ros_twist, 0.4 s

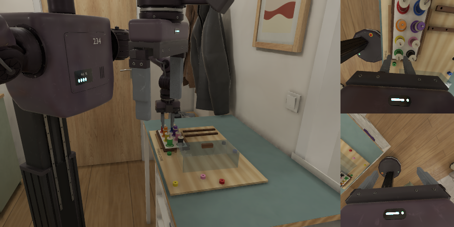R 466 -212 450, 0 0 -100, 0 -100 0, 110. L 199 416 126, 0 0 -100, 82 57 0, 33. Base. Camera 623 -545 559, -37 87 -34, 92 40 1

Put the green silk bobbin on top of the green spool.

right_twist: {linear: {x: 0.001, y: 0.000, z: 0.000}, angular: {x: 0.00, y: 0.00, z: 0.00}}
right_gripper: {position: 0.110}
left_twist: {linear: {x: 0.090, y: -0.152, z: -0.143}, angular: {x: -0.01, y: -0.01, z: -0.36}}
left_gripper: {position: 0.033}
cmd_vel: {linear: {x: 0.000, y: 0.000}, angular: {z: 0.000}}
